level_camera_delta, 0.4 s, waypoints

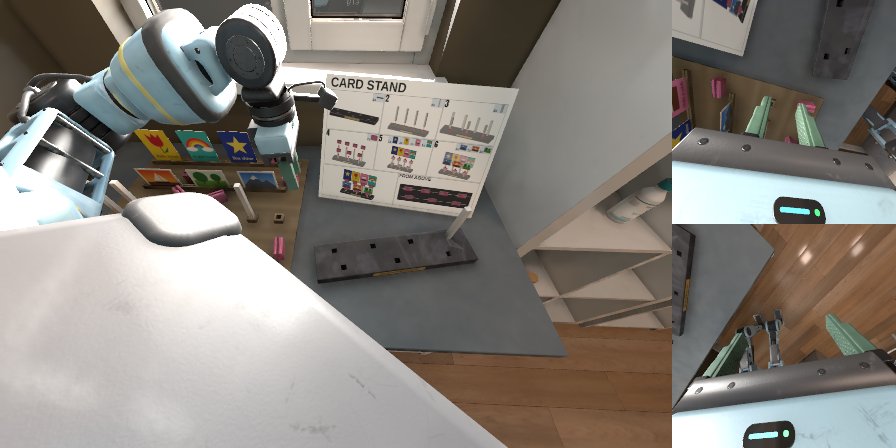R 362 195 -49, 0 100 1, 78 1 -62, 110. L -85 303 339, 8 100 0, 1 0 -100, 35. Base. Head 38 54. Camera 481, 0 81 59, 100 0 0

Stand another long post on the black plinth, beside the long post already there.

R500500500500500500500 L364518520500505509500 B500500500
